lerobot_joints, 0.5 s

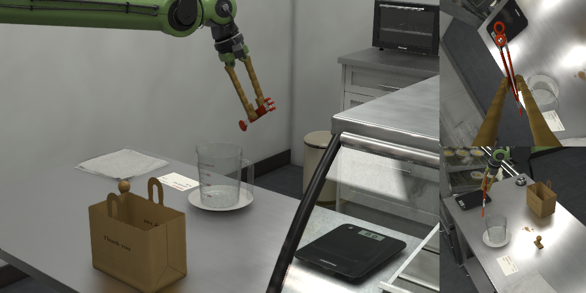R joints -69 46 97 -12 71 -86, 451 918 1183, 28 24 -93, -35 -88 -33, 11. Torso joints 309. Camera 1498 -348 1657, -64 70 -32, 74 68 -1
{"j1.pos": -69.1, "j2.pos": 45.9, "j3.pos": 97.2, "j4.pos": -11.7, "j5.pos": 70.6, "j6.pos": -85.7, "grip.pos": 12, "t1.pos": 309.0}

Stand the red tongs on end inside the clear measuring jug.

{"j1.pos": -70.5, "j2.pos": 45.5, "j3.pos": 97.0, "j4.pos": -14.6, "j5.pos": 69.1, "j6.pos": -93.7, "grip.pos": 0, "t1.pos": 309.1}
